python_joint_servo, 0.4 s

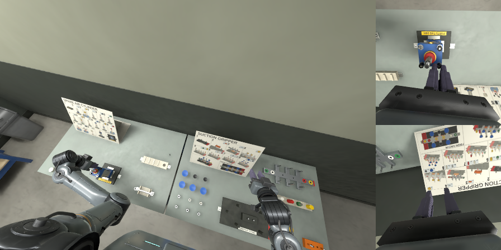R joints -38 12 12 136 -21 -51 27, 363 -300 314, 71 0 -71, 0 100 -1, 30. L joints 3 1 78 92 -37 -95 -52, 180 615 170, 0 0 -100, 18 98 0, 9. Torso joints 699. Base. Head 15 64. Camera 220 16 991, 42 11 -90, 26 -97 0
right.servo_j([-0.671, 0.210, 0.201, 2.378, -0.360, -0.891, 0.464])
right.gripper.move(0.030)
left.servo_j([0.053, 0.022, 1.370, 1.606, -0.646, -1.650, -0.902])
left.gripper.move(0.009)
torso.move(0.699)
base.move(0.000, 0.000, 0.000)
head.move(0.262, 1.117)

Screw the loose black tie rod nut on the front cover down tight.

right.servo_j([-0.671, 0.211, 0.202, 2.378, -0.361, -0.891, 0.465])
left.servo_j([0.088, 0.038, 1.448, 1.581, -0.934, -1.670, -1.320])
left.gripper.move(0.024)
head.move(0.264, 1.117)
